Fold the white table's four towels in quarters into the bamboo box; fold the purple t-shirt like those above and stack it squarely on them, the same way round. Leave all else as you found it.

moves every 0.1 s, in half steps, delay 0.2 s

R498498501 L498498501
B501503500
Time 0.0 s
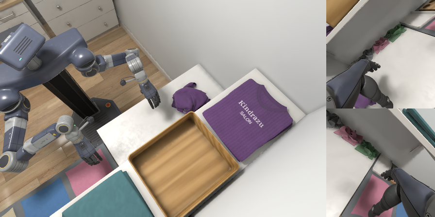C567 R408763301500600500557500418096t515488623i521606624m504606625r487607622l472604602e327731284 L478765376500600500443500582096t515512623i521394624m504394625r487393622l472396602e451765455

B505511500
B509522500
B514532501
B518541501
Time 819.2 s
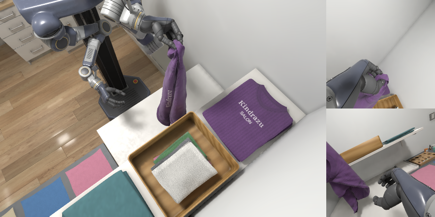C567 R446742367591540490497482402038t515520624i521573626m504574625r488574622l473576609e412720474 L510628359548529417413500450000t518453621i521440626m504445625r488449622l472447609e486682412

R508512492478514490500t500499500e508492500 L476498488
R508512492476516490500t500498500i500501500m500501500r500501500l500501500e500502498 L474498489496500499500
R508514492476516490500m500501500l500501500e497510495 L474498489
R508512492478514490500i500501500m500501500r500501500l500502500e498514491 L476498488499500498500
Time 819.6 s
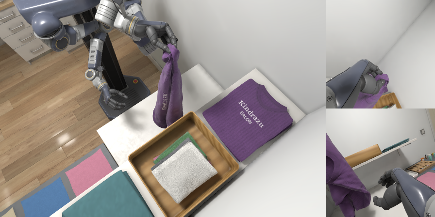C567 R448745364592530474484467407041t515519624i521575626m504575625r488575622l473577609e413718474 L505628355548527417413500450000t518453621i521440626m504445625r488449622l472447609e482682410

R507512489477514492500t500499500i500501500m500501500r500501500e501518486 L476500488499500498500
R509512490475516492500t500498500i500502500m500502500r500502500e511516480 L476500488496500499500
R509512490476516490500t500499500i500501500m500501500r500501500 L476498488496500499500
R509512490478514490500t500498500i500501500m500501500r500502500l500501500 L474498488
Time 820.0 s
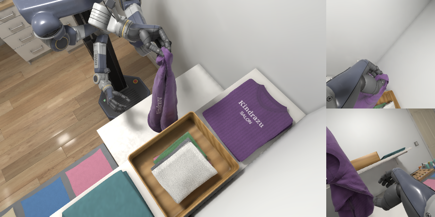C567 R450748362590520461473454415043t515518624i521576626m504576625r488576622l473579609e413721473 L500628352548525416413500450000t518453621i521440626m504445625r488449622l472447609e480682410

R509512490478514490500i500501500m500501500 L476498488497500497500
R509514490476514490500i500502500l500502500 L474498488
R509514490476514490500t500499500m500501500r500501500e512526458 L476500488
R508512492479514493500t500499500m500501500r500501500e505526462 L478498488498500500500
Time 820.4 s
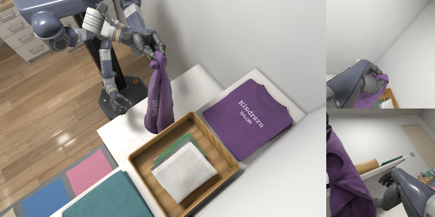C567 R452750358585503447458442430047t515516624i521577626m504578625r487578622l473580609e419725463 L495628348549523416413500450000t518453621i521440626m504445625r488449622l472447609e475681408

R508510494481512493500t500499500m500501500e500528467 L480498491497500497500
R505508495487508495500e494528476 L485498494
R503504497493506496500e491520485 L488500497
hold
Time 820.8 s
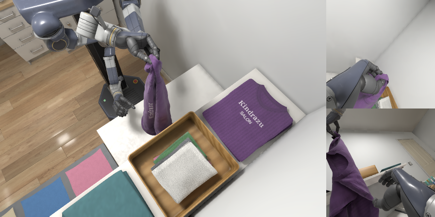C567 R454752356579490440449435444049t515515624i521579626m504579625r487579622l473581609e420729457 L491628345549521415413500450000t518453621i521440626m504445625r488449622l472447609e472680408

R500500502498500500500
hold
hold
hold
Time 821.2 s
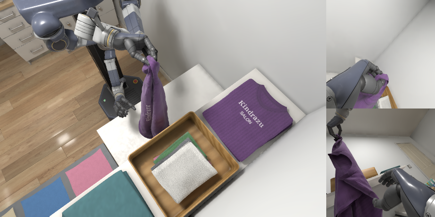C567 R454753355577486438446434448049t515515624i521579626m504579625r487579622l473581609e419732456 L490628345549521415413501450000t518453621i521440626m504445625r488449622l472447609e472680408

hold
hold
hold
hold
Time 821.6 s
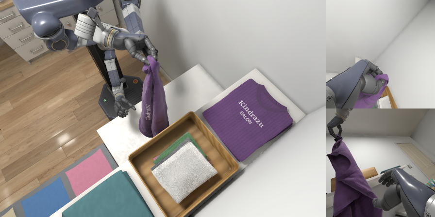C567 R455753355577486438446434447049t515515624i521579626m504579625r487579622l473581609e419732456 L490628345549521415413500450000t518453621i521440626m504445625r488449622l472447609e472680408

hold
hold
hold
hold
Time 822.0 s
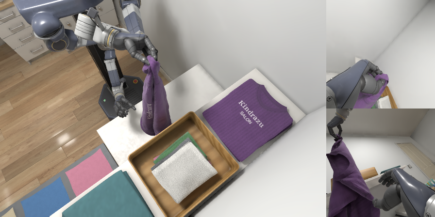C567 R455753355577486438446434447049t515515624i521579626m504579625r487579622l473581609e419732456 L490628345549521415413500450000t518453621i521440626m504445625r488449622l472447609e472680408

hold
hold
hold
hold
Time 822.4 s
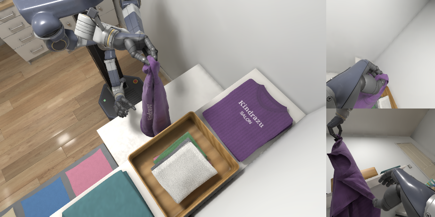C567 R455753355577486438446434447049t515515624i521579626m504579625r487579622l473581609e419732456 L490628345549521415413500450000t518453621i521440626m504445625r488449622l472447609e472680408

hold
hold
hold
hold
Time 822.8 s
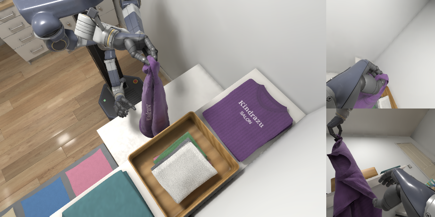C567 R455753355577486438446434447049t515515624i521579626m504579625r487579622l473581609e419732456 L490628345549521415413500450000t518453621i521440626m504445625r488449622l472447609e472680408

hold
hold
hold
hold
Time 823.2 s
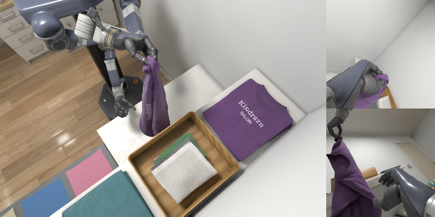C567 R455753355577486438446434447049t515515624i521579626m504579625r487579622l473581609e419732456 L490628345549521415413500450000t518453621i521440626m504445625r488449622l472447609e472680408

hold
hold
hold
hold
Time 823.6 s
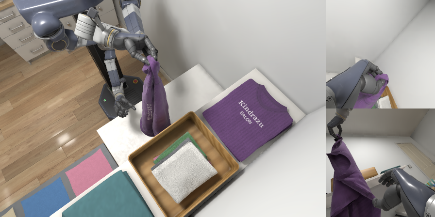C567 R455753355577486438446434447049t515515624i521579626m504579625r487579622l473581609e419732456 L490628345549521415413500450000t518453621i521440626m504445625r488449622l472447609e472680408

hold
hold
hold
hold
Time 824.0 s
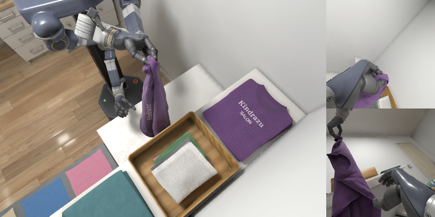C567 R455753355577486438446434447049t515515624i521579626m504579625r487579622l473581609e419732456 L490628345549521415413500450000t518453621i521440626m504445625r488449622l472447609e472680408

hold
L497498505
hold
L496498507
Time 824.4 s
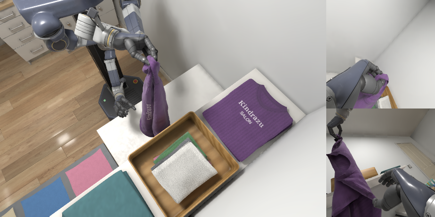C567 R455753355577486438446434447049t515515624i521579626m504579625r487579622l473581609e419732456 L490628345549521415413500450000t518453621i521440626m504445625r488449622l472447609e472680408

L493498511
L493498513
L493498513
L493498511
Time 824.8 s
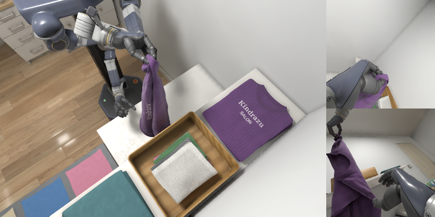C567 R455753355577486438446434447049t515515624i521579626m504579625r487579622l473581609e419732456 L489628346549521415413500450000t518453621i521440626m504445625r488449622l472447609e472680408

L493498511e490506498
L491498512e488512499
L491498512e486510497
L491498512e490506500
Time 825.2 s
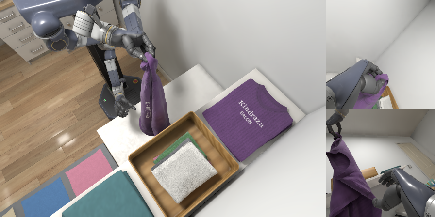C567 R455753355577486438446434447049t515515624i521579626m504579625r487579622l473581609e419732456 L487628348549521415413500450000t518453621i521440626m504445625r488449622l472447609e470682407

L491498512e490506498
L493500513e488508499
L493498513e488508499
L493498511e488508499
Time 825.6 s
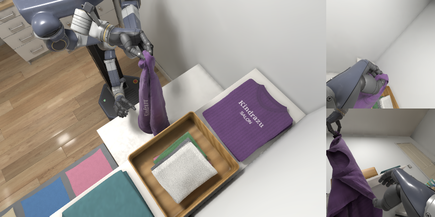C567 R454753355577486438446434447049t515515624i521579626m504579625r487579622l473581609e419732456 L486628350549521415413500450000t518453621i521440626m504445625r488449622l472447609e467683407

L493498511e488506499
Le488506499
L497498505
Le492506500
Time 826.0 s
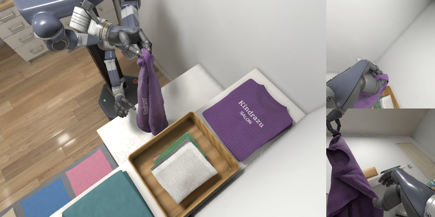C567 R455753355577486438446434447049t515515624i521579626m504579625r487579622l473581609e419732456 L485628352549521415413500450000t518453621i521440626m504445625r488449622l472447609e465685407

hold
hold
hold
hold
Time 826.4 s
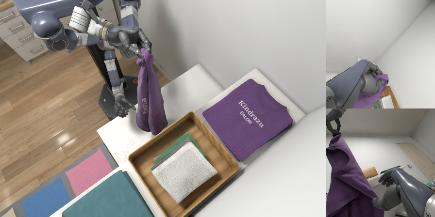C567 R455753355577486438446434447049t515515624i521579626m504579625r487579622l473581609e419732456 L485628352549521415413500450000t518453621i521440626m504445625r488449622l472447609e463686407

hold
hold
hold
hold
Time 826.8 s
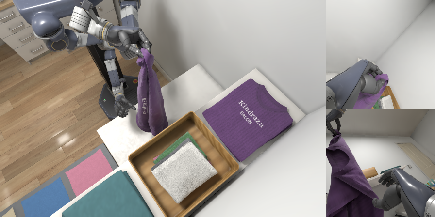C567 R455753355577486438446434447049t515515624i521579626m504579625r487579622l473581609e419732456 L485628352549521415413500450000t518453621i521440626m504445625r488449622l472447609e463686407

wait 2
R502498500t500499500i500501500l500501500
R507498498m500501500r500501500
R515496491
R522494487l500501500
R524494485
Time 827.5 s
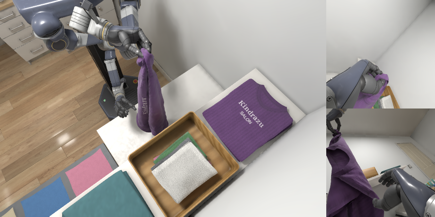C567 R456753355578486438446434447050t515514624i521579626m504579625r487580622l473582609e420732454 L485628352549521415413500450000t518453621i521440626m504445625r488449622l472447609e463685407

R529494484t500499500i500501500m500501500r500501500
R529494482e500510484
R529494482t500499500i500501500r500501500l500501500e493516486
R529494482e502510482
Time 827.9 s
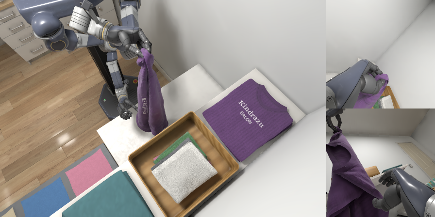C567 R461752351577486438446434447051t515514624i521580626m504580625r487580622l472583609e422731452 L485628352549521415413500450000t518453621i521440626m504445625r488449622l472447609e463685407

R529494482t500499500i500501500m500501500r500501500e512502478
R527494484
R522494487
R515496491
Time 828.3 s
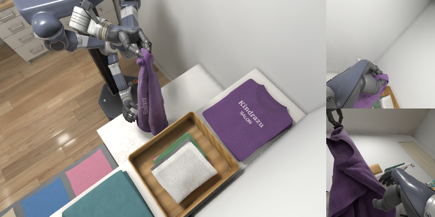C567 R468751347577486438446434447053t515513624i521581626m504581625r487581622l472584609e422733448 L485628352549521415413500450000t518453621i521440626m504445625r488449622l472447609e463685407

R509498496
hold
hold
Rt500501500r500497500l500497500
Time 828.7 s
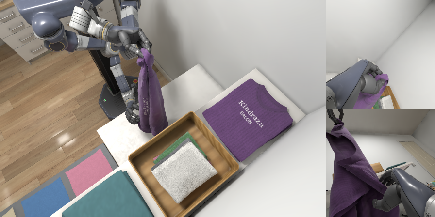C567 R472750344577486438446434447054t515513624i521581625m504581625r487582622l472584609e424733445 L485628352549521415413500450000t518453621i521440626m504445625r488449622l472447609e463685407

R500498502t501509499i500495499m500497499r500494500l500494500
Rt500502500i500497500m500497500r500498500l500498500
Rt501512499i500493500m500496500r500496500l500496500
Rt500500501i500498500m500497500r500499500l500499500
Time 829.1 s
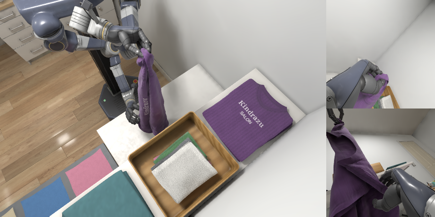C567 R472750344577486438446434447047t515517624i521578625m504580625r487578622l472579609e424733445 L485628352549521415413500450000t518453621i521440626m504445625r488449622l472447609e463685407

Rt500507500i500496500r500495500l500495500
Rt500499500m500496500r500497500l500498500
Rt500506499i500496500m500498500r500495500l500495500
Rt500501500m500498500r500497500l500497500
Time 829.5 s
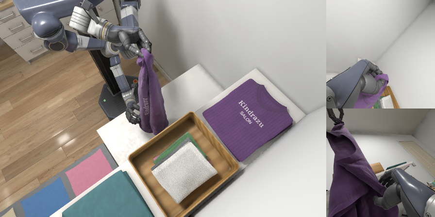C567 R472750344577486438446434447040t515521625i521575625m504577625r487576622l472577609e424733445 L485628352549521415413500450000t518453621i521440626m504445625r488449622l472447609e463685407

Rt500505499i500497500m500499500r500496500l500496500
Rt501518496i500491498m500494499r500497500l500497500
Rt500502500i500499500m500499500
Rt501509498i500494499m500496499r500497500l500497500
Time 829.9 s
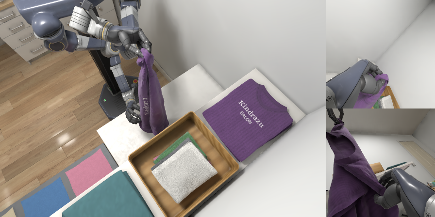C567 R472750344577486438446434447026t516530623i521568625m504572625r487569622l472571609e424733445 L485628352549521415413500450000t518453621i521440626m504445625r488449622l472447609e463685407

Rt502517494i500489498m500493499r500496500l500496500
Rt503529487i499483494m500490497
Rt503527487i499484494m500490497r500496500l500496500
Ri499486495m500492498r500496500l500496500
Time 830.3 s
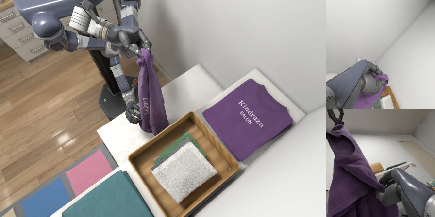C567 R472750344577486438446434447001t517546619i521559623m504565623r487565622l472567609e424733445 L485628352549521415413500450000t518453621i521440626m504445625r488449622l472447609e463685407

Rt503518490i500483494r500496500l500496500
Rt503519489i500481493m501495499r500496500l500496500
Rt503520489i500480493m501494499r500496500l500496500
hold
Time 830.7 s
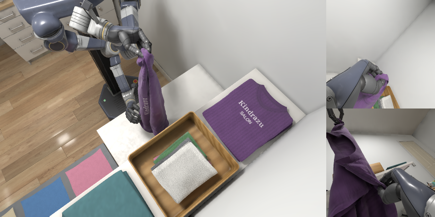C567 R472750344577486438446434447000t516549618i521561624m504559622r487561622l472563609e424733445 L485628352549521415413500450000t518453621i521440626m504445625r488449622l472447609e463685407

Rt503521488i498479492m500494498r500498500l500498500
Rt503521487i497478491m500493497r500497500l500498500
Rt503522487l500498500
Rm500493497l500498500
Ri498477491r500499500
Rt503523486i497477490m501492497r500499500l500499500
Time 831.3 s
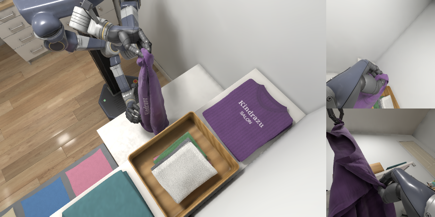C567 R472750344577486438446434447000t517550618i522560625m504558623r487556622l472558609e424733445 L485628352549521415413500450000t518453621i521440626m504445625r488449622l472447609e463685407

Ri498476490l500499500
Rt504523486m501492497r500499500l500498500
Ri491481492m500492497r500498500
Rt503522487
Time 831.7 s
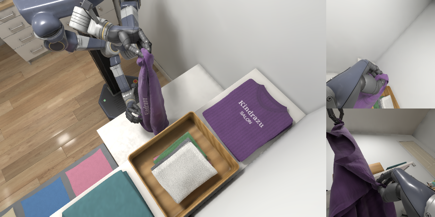C567 R472750344577486438446434447000t517553618i529555625m504557624r487555622l472557609e424733445 L485628352549521415413500450000t518453621i521440626m504445625r488449622l472447609e463685407

hold
Rm501491496r500499500l500499500
Rt503522486i490481491m501490496r500499500l500498500
hold
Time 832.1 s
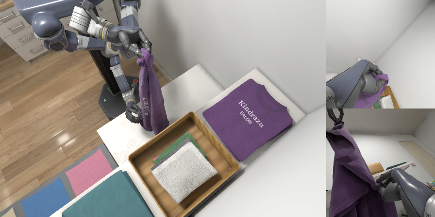C567 R472750344577486438446434447000t517554618i529555625m504557624r487553622l472555609e424733445 L485628352549521415413500450000t518453621i521440626m504445625r488449622l472447609e463685407

Rt504522486i491480491r500499500
Ri493478490m501489495
hold
Ri496476489
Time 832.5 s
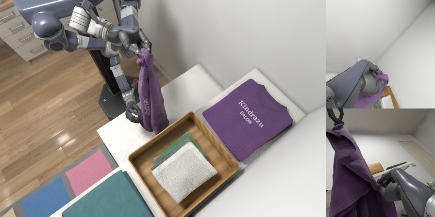C567 R472750344577486438446434447000t513554618i523557626m503558625r487552622l472553609e424733445 L485628352549521415413500450000t518453621i521440626m504445625r488449622l472447609e463685407

Rt507522486
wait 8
R497498505502498500500 L499500506
R494496507504498501500 L499502506e494510501
R489494510507496504500 L500504508500502500500e485516501
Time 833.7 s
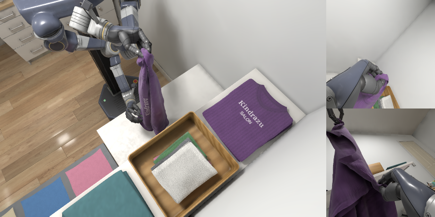C567 R472750344578486438447434447000t513554618i523557626m503559626r487551622l472553609e424733445 L485628352549521415413500450000t518453621i521440626m504445625r488449622l472447609e463686407

R485494513511492505500 L502506511e490514500
R481492518515490506500 L502508511501504502500e496516501
R479490518517490506500 L503510511e496516501
R479490518517488506500 L505508514500502500500e489518502
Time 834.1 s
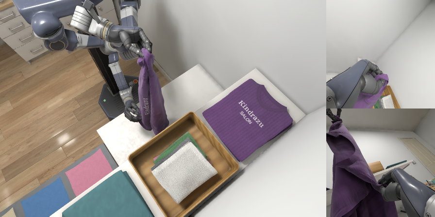C567 R470750346581493441451437440000t513554618i523557626m503559626r487551622l472553609e421732453 L485629353548521415413500451000t518453621i521440626m504445625r488449622l472447609e461689407

R479492518519488507500 L505510514502504500500e491520502
R479490518519490507500 L503510511e493518502
R481488518517490506500m502487494 L503510511502502500500e493516502
R482490516517490508500 L505508514502504500500e491516502
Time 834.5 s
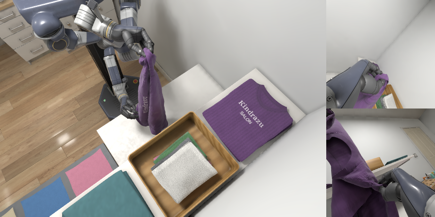C567 R466749350585504448459442429000t513554618i523558626m503559626r487551622l472553609e416731460 L486631355545523414411500454000t518453621i521440626m504445625r488449622l472447609e460692407

R484490517517488508500 L505508514e491514502
R484488517517490506500r500499500 L505508512501502502500e493512502
R489492512512494503500e472506512 L505506512501504502500e491510502
Le491508502
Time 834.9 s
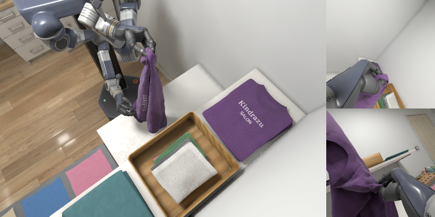C567 R462747354589517458470451418000t513555618i523558626m503559626r487551622l472553609e404733468 L488634357543524413410500456000t518453621i521440626m504445625r488449622l472447609e458696408

L501500504
hold
R500498502
hold
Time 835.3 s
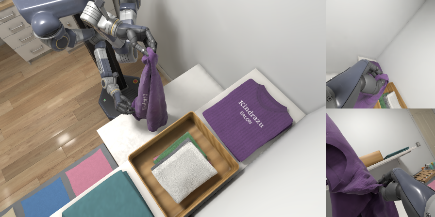C567 R461746355590519460472454416000t513555618i523558626m503559626r487551622l472553609e403733469 L488635359541525412409499458000t518453621i521440626m504445625r488449622l472447609e456697408

hold
hold
hold
hold
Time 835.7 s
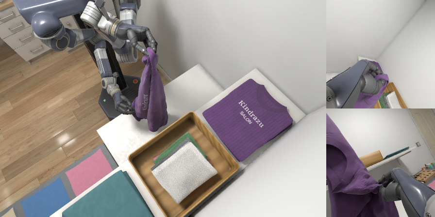C567 R461746355590519460472454416000t513555618i523558626m503559626r487551622l472553609e403733469 L488635358541525412409499458000t518453621i521440626m504445625r488449622l472447609e456697408

hold
hold
hold
hold
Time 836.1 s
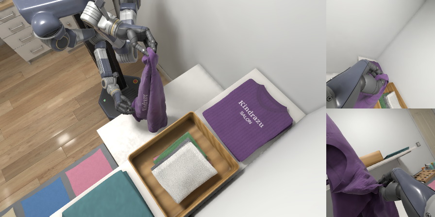C567 R461746355590519460472454416000t513555618i523558626m503559626r487551622l472553609e403733469 L489635358541525412409499458000t518453621i521440626m504445625r488449622l472447609e456697408

hold
hold
hold
hold
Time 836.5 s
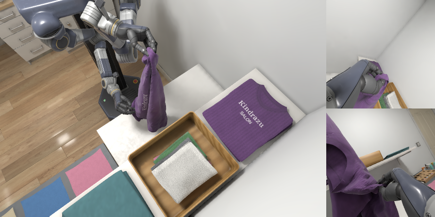C567 R461746355590519460472454416000t513555618i523558626m503559626r487551622l472553609e403733469 L488635358541525412409499458000t518453621i521440626m504445625r488449622l472447609e456697408

hold
hold
hold
hold
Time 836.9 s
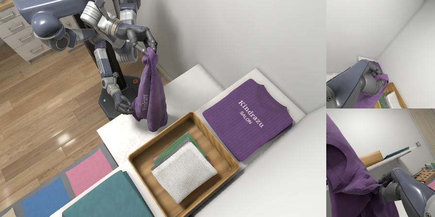C567 R461746355590519460472454416000t513555618i523558626m503559626r487551622l472553609e403733469 L488635358541525412409499458000t518453621i521440626m504445625r488449622l472447609e456697408

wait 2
Re515494499
Re535478498
Re548466495
Re553462492
